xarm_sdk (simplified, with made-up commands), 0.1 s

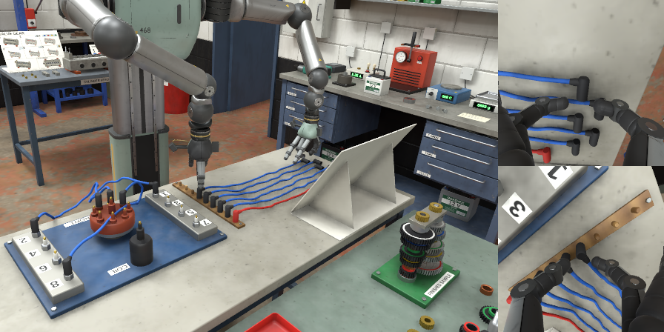R 399 7 71, 0 0 -100, -91 40 0, 28, tips 0 -24 145, 23 102 129, 0 22 147, -23 102 129. L 337 526 32, 1 0 -100, -15 99 -1, 30, tips 0 25 129, 23 -102 129, 0 -23 130, -23 -102 129. Base. Camera 1455 -568 672, -74 53 -41, 56 82 6
right.set_servo_cartesian([398.5, 7.0, 71.2, 179.8, 0.2, -113.9])
right.set_gripper_position(192)
right.move_thumb(0.0, -23.9, 144.8)
right.move_index(23.0, 102.3, 129.2)
right.move_middle(0.0, 22.3, 146.8)
right.move_ring(-23.0, 102.3, 129.5)
left.set_servo_cartesian([336.9, 526.5, 31.9, -179.6, 0.8, -171.3])
left.set_gripper_position(200)
left.move_thumb(0.0, 24.6, 128.9)
left.move_index(23.0, -102.4, 128.9)
left.move_middle(0.0, -22.8, 130.4)
left.move_ring(-23.0, -102.3, 129.3)
base.move(0.0, 0.0, 0.0)

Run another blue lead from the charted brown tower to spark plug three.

right.set_servo_cartesian([399.1, 5.5, 71.4, 179.7, 0.2, -113.9])
right.set_gripper_position(195)
right.move_thumb(0.0, -23.7, 145.0)
right.move_index(23.0, 102.3, 129.1)
right.move_middle(0.0, 22.6, 146.9)
right.move_ring(-23.0, 101.5, 129.7)
left.set_servo_cartesian([336.9, 525.0, 31.7, -179.6, 0.8, -171.3])
left.set_gripper_position(202)
left.move_thumb(0.0, 25.2, 129.2)
left.move_index(23.0, -102.5, 128.8)
left.move_middle(0.0, -22.9, 130.4)
left.move_ring(-23.0, -102.0, 128.8)
base.move(-0.1, 0.0, 0.0)
